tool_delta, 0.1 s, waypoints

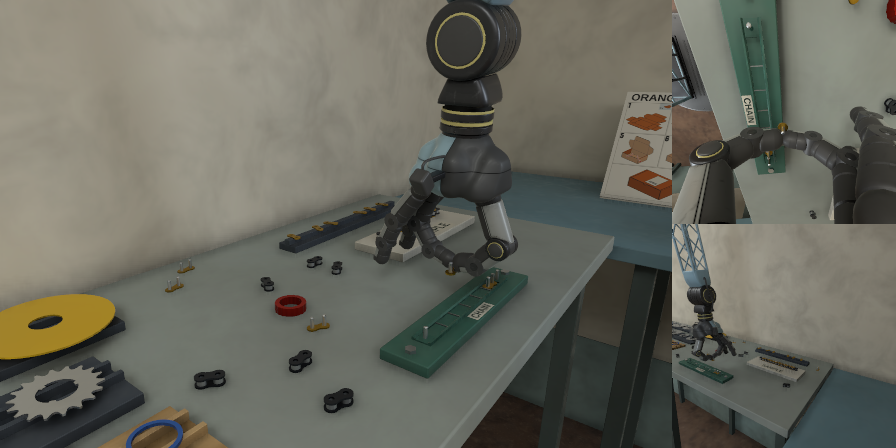R 153 243 594, 1 100 10, -71 -6 70, 0, tips 0 -13 158, 30 95 176, 0 8 159, -30 97 175. Camera 1159, 0 30 95, 100 0 0

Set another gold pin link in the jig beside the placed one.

R482485501500500492500t500502498i500500500m500495497r500500500
